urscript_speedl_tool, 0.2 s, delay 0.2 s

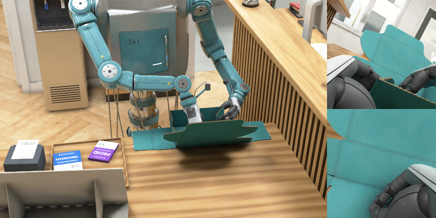R 151 1097 1603, 44 89 13, -8 19 -98, 0, tips 15 45 123, 22 50 125, 4 43 120. L 203 1073 1699, -83 24 -51, -46 24 86, 38, tips 15 -23 124, 21 -78 125, 4 -74 125. Base. Camera 1913, -1 52 85, 100 1 0

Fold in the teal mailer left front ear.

speedl(in_tool([0.000, 0.000, 0.000, 0.00, 0.00, 0.00]), a=5) # right
rq_move(255) # right
set_thumb([0.000, 0.000, 0.000]) # right
set_index([0.000, 0.000, 0.000]) # right
set_middle([0.000, 0.000, 0.000]) # right
speedl(in_tool([0.006, 0.013, 0.006, 0.00, 0.00, 0.00]), a=5) # left
rq_move(178) # left
set_thumb([0.000, -0.013, -0.005]) # left
set_index([0.000, 0.007, 0.000]) # left
set_middle([0.000, 0.007, 0.000]) # left
set_base([0.000, 0.000, 0.00])
